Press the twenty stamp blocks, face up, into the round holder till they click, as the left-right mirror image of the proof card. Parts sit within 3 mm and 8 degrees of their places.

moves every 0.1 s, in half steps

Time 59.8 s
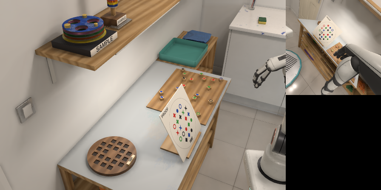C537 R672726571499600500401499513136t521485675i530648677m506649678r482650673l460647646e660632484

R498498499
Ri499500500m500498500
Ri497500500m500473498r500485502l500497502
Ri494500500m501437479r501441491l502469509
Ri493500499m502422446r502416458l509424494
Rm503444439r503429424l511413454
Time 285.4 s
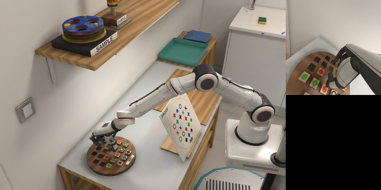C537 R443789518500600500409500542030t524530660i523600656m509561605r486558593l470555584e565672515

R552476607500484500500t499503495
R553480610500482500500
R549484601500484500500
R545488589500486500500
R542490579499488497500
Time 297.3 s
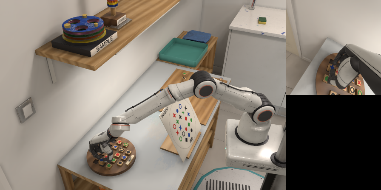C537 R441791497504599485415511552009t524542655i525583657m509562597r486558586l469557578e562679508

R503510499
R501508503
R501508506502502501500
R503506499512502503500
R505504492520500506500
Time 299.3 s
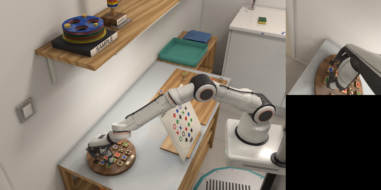C537 R438792497500600497414502551028t523531655i523600656m509562602r486558590l469557581e561681505

R474500514504494500500m500500503r500500503l501500502
R479506510503494502500r500499502
R491514506r500499502l501499501
R501518503l501499501
R504524500
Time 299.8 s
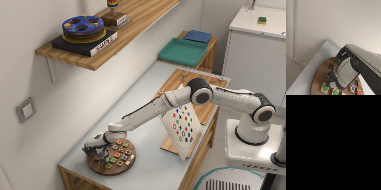C537 R434795500500600500412500547026t523533654i523600656m509562605r486557594l470556584e558686506

R508532503
R509542504t500499502
R509548504
R511548505503500499500t501498505
hold
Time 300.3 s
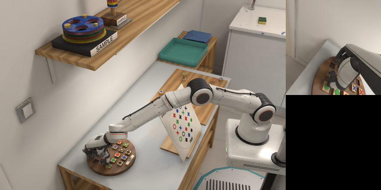C537 R434796499500600498412501547024t522535650i523600656m509562605r486557594l470556584e558687506

Rt502496507
Rt502495508
R506540506t502495509
R501510506t501494509
R500480507t501493510
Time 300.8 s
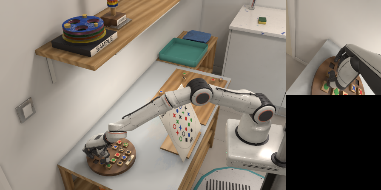C537 R434796499501600498412502547024t523536652i523600656m509562605r486557594l470556584e558687506

R510462521504498505500t501492507
R528448537502492504500
R546436561501488503500t500502497
R558436576500484500500t499504495
R566438586500482500500t499504495
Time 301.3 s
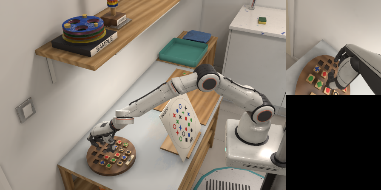C537 R443782511500600500408500539029t524531657i523600656m509562605r486557594l470556584e567670513

R572438592500480500500
R575442591499480497500
R576446589499480497500
R571452582499480497500
R565458573499482497500
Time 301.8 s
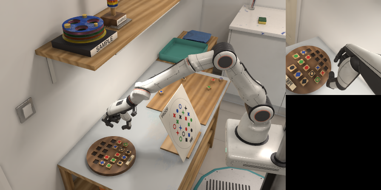C537 R460768533499600500403499523027t524533655i523600656m509562605r486557594l470556584e586652525

R561462571499484497500
R564464570499484497500
R567466569499482497500
R568468568498482499500
R572470573498480499500
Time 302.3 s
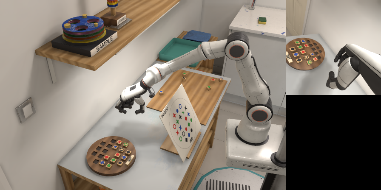C537 R478759552499600500400499506027t524533655i523600656m509562605r486557594l470556584e601644531

R580472578499478497500
R589472584499476497500
R595478585499476497500
R598484585499476497500
R602494582499474497500
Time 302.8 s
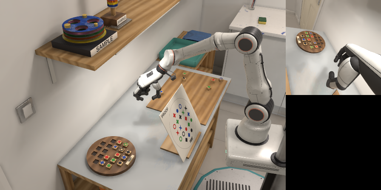C537 R504752576499600501401499483027t524533655i523600656m509562605r486557594l470556584e613640536

R603502581499474497500
R602516578499476497500
R601528572499476497500
R598544566498478496500
R593560562499480494500
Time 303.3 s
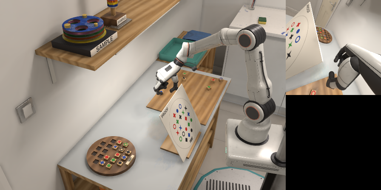C537 R531758597498600500408498461027t524533655i523600656m509562605r486557594l470556584e617641545

R582576553500480496500
R570588543499484497500
R553592529499488497500
R534588517501492498500
R518572509
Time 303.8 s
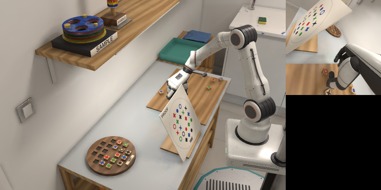C537 R548781607499600499414499449027t524533655i523600656m509562605r486557594l470556584e614648561

R509556504
R506538502
R503520499
R501508498
hold
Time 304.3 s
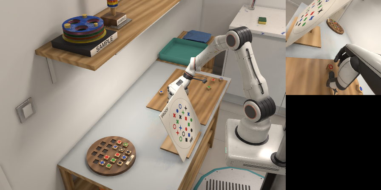C537 R550791607500600500414500449027t524533655i523600656m509562605r486557594l470556584e612652566

hold
hold
R500498500
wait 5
R500500496
hold
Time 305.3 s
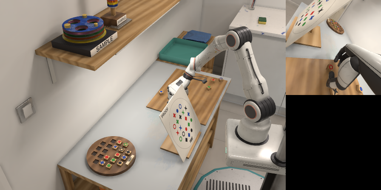C537 R550791607500600500414500449027t524533655i523600656m509562605r486557594l470556584e612652566

hold
hold
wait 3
R495508497t500503500i501495500
R491516496500502500500
R491520496i500495500
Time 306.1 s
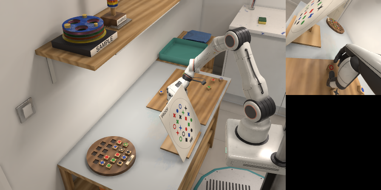C537 R548793607500600500413500450022t524535655i524596656m509562605r486557594l470556584e610653567

R495516497500502500500t500505500i500495500
R498512496t501505500i501495500
R499506497i501495500
Rt501503500i501495500
R501500498t500502500i500495500
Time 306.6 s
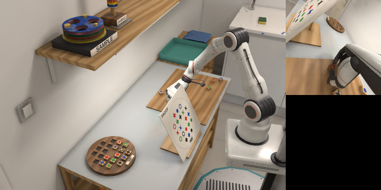C537 R548796606500600500413500450013t524541655i525589657m509562605r486557594l470556584e609655568

Rt500503500i500495500
Rt500503500i500495500
Rt500504500i501495500
Rt500504500i501495500
Rt500501499i500499499
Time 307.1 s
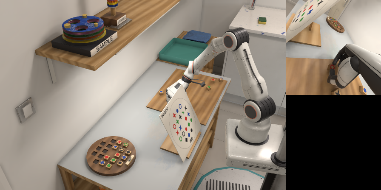C537 R548796607500600500413500450008t525543656i526584658m509562605r486557594l470556584e609654568

Rt500502498i500498498m500500497r500501497l500500498
Rm500500496r500500496l500500496
R500498500t500504499i500496499m500500495r500500496
R500492500m500500496r500500496l501501497
R501484498
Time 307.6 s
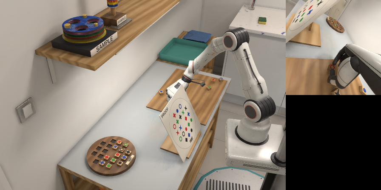C537 R547795607500600500413500450008t524543655i525584657m509562599r486557589l470556580e609654568

R501474498m500500497r500501497l500501498
R501468498
R501470498
R501476498
R501486498
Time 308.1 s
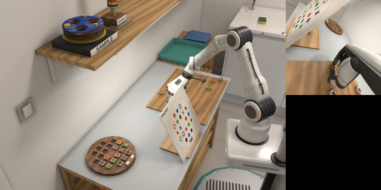C537 R548788607500600500413500450008t524543655i525584657m509562597r486558587l469557578e611651565

hold
hold
R497482498
R492462495500502500500
R484438487500506500500
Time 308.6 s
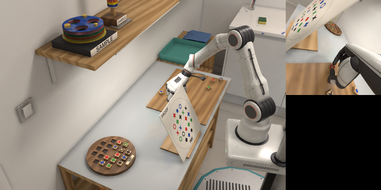C537 R546783606500600500413500451008t524543655i525584657m509562597r486558587l469557578e612649562

R476420482499510497500
R460404477499514497500
R444400469499520497500
R427406458498526496500
R414426449498532496500
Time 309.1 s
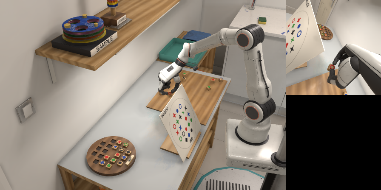C537 R531758597503600499405503469008t524543655i525584657m509562597r486558587l469557578e617641547

R400454440497536498500
R395478434497536498500
R392502431496536500500
R395518430497534501500
R399530428497534501500
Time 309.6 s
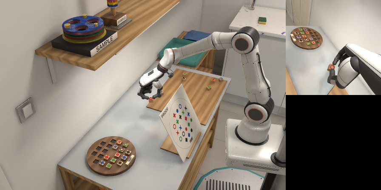C537 R502756579507600494400507502008t524543655i525584657m509562597r486558587l469557578e610641539

R404536428497532501500
R408542429497528501500
R412542434499526502500
R416544434498526503500
R419546434498524503500
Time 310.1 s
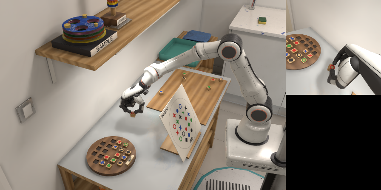C537 R477768560506599489404509528008t524543655i525584657m509562597r486558587l469557578e594648536

R419550434499522502500
R416554431499522502500
R421554435499522502500
R430550443499518502500
R447544456499514502500
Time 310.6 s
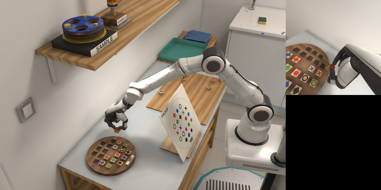C537 R456781542505599486411511545008t524543655i525584657m509562597r486558587l469557578e575661529

R463540469499510502500
R477532480499506502500
R489524491
R498514499501502503500
hold
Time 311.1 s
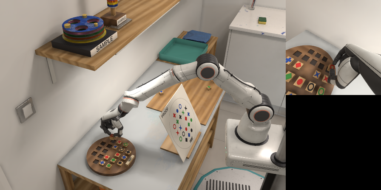C537 R451788538504599485413510549008t524543655i525584657m509562597r486558587l469557578e569668527

hold
hold
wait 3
R503498502
R502498504
hold
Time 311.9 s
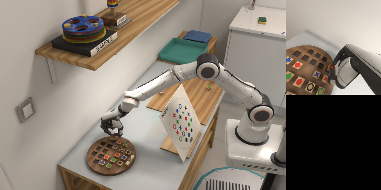C537 R451788539503599486413510549008t524543655i525584657m509562597r486558587l469557578e569668527

hold
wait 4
R503506499498500503500
R506514499497502505500
R506518499497502505500
R504514498497502505500
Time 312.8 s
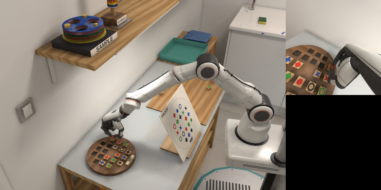C537 R451791538500599484414508549008t524543655i525584657m509562597r486558587l469557578e569668528

R504512500
R502508501
R500508504
R500510504502500501500
R502506501511500502500
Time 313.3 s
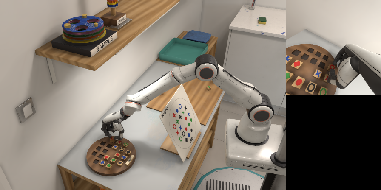C537 R451794539499599483414508550008t524543655i525584657m509562597r486558587l469557578e568669528

R503502495518500505500
R503500492517500506500
R502500494509500504500
hold
hold
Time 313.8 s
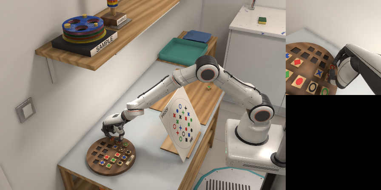C537 R451795538496600494414500551008t524543655i525584657m509562597r486558587l469557578e568669525

hold
hold
R503496499t501502499i501498499
Rt500501500i500499500
R502496501t500499500i500501500
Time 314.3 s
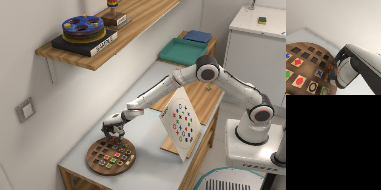C537 R451795538496600494414500551009t525543656i526584657m509562597r486558587l469557578e568669524

Rt500498500i500502500
R502494501t500497500i500503500
R502492501t500494499i499509499m500500503r500500503l500500502
R499488502t499490500i498513499m500500506l501498504
R492486505501500498500i498513499m500500507l501498504
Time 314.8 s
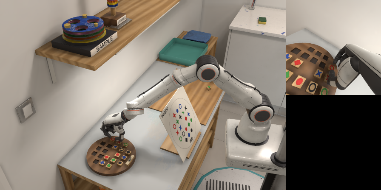C537 R451793538496600494414500550019t524537655i524593657m509562600r486558589l469556580e568668525

R483488508505496496500t499496500r500500503l501499503
R475494513508494495500m500500503r500500503l500500502
R475502513507496497500r500500503l500500502
R479506510506496499500
R488512507
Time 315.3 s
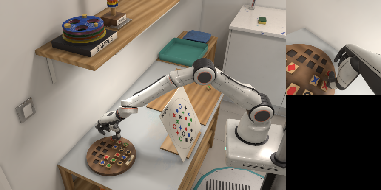C537 R445793541500600499412500547027t523532655i523601656m509561605r486558593l469555584e565673525

R498518503
R506526502
R509534501
R511542502
R511550502
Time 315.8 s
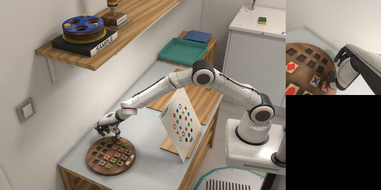C537 R445796541499600499411500546026t523534651i523601656m509561605r486558593l469555584e563675525

R511550502t501499505
R508546505503502499500t501497507
Rt502496509
R506546506t502495510
R506540506t502494510
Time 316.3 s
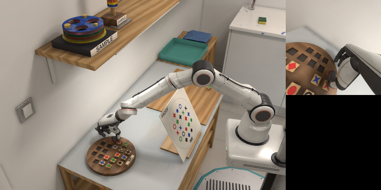C537 R445796540501600498412502547024t522536650i523601656m509561605r486558593l469555584e563675525

R500512507t502493511
R498482511t502492510
R509466527t501491508
R529460547502504504500
R544452571502508504500t500501497
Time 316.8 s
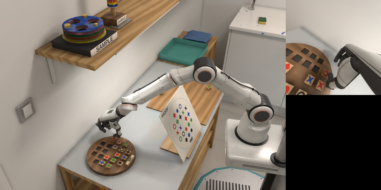C537 R447790546501600499412501548032t524528661i523601656m509562605r486558593l469555584e567671527

R556452591501508503500t499504494
R562456599500508500500t499505494
R567462603498510499500
R570466602501510498500
R575468605501510498500
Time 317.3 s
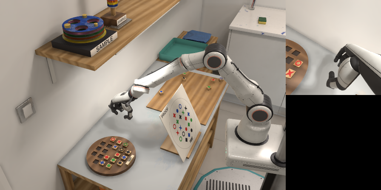C537 R464779573499600500417499555027t523533655i523601656m509562605r486558593l469555584e579658536

R580470601501510498500
R582474598501510498500
R583478596501512498500
R587482594499512497500
R591484592499510497500
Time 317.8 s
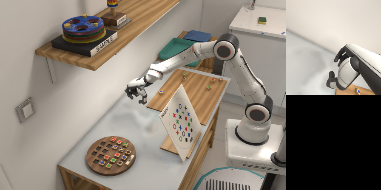C537 R486772600499600500423500563027t523533655i523601656m509562605r486558593l469555584e593651543

R595484590501510498500
R597488586501512498500
R599492583501512498500
R601496580501510498500
R603498576501510498500
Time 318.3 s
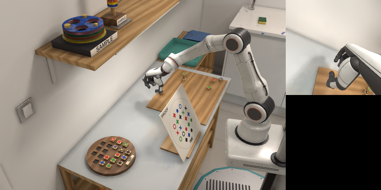C537 R513770623499600500429500571027t523533655i523601656m509562605r486558593l469555584e605646548

R607500574501510498500
R610502569501510498500
R611504564501510498500
R615510562499510497500
R617514559501510498500
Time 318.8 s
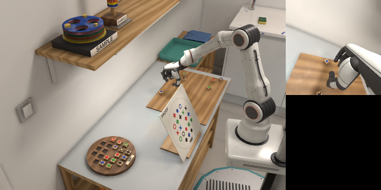C537 R543771642499600499437500577027t523533655i523601656m509562605r486558593l469555584e615644552

R617514554501510498500
R619518548501510498500
R623522546501510498500
R622526540501510498500
R622530536501510498500
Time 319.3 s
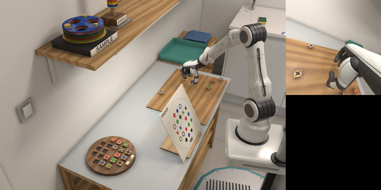C537 R576776656499600500445500583027t523533655i523601656m509562605r486558593l469555584e625644558

R617532533501508498500
R615534529499508497500
R605534522499508497500
R588532514502506497500
R568530508502504497500
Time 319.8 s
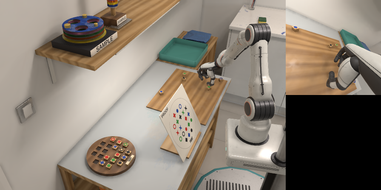C537 R605785663499600499451500587027t523533655i523601656m509562605r486558593l469555584e633647565

R549528505501504498500
R529522502
R514514500
R503506499
R500502500
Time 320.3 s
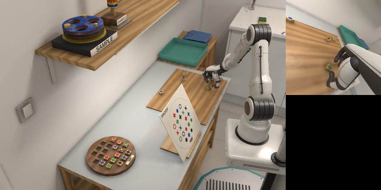C537 R613791664499600500452500588027t523533655i523601656m509562605r486558593l469555584e636649569

hold
R499498497
hold
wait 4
R498498496
hold
